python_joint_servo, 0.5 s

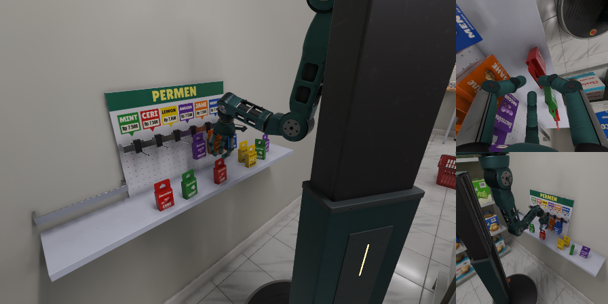R joints -42 4 104 -29 -79 -114, 392 239 137, 5 22 -97, -94 35 3, 25, tips 0 -21 152, 19 11 152, -18 10 152. Torso joints 843. Base. Camera -480 385 508, 90 -19 -38, -22 -98 -3
arm.servo_j([-0.740, 0.064, 1.809, -0.503, -1.384, -1.988])
arm.gripper.move(0.025)
arm.move_thumb(0.000, -0.021, 0.152)
arm.move_index(0.019, 0.011, 0.152)
arm.move_middle(-0.018, 0.010, 0.152)
torso.move(0.843)
base.move(0.000, 0.000, 0.000)

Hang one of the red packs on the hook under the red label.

arm.servo_j([-0.742, 0.061, 1.731, -0.517, -1.325, -1.946])
arm.gripper.move(0.009)
arm.move_thumb(0.000, -0.011, 0.152)
arm.move_index(0.012, 0.007, 0.152)
arm.move_middle(-0.012, 0.007, 0.152)
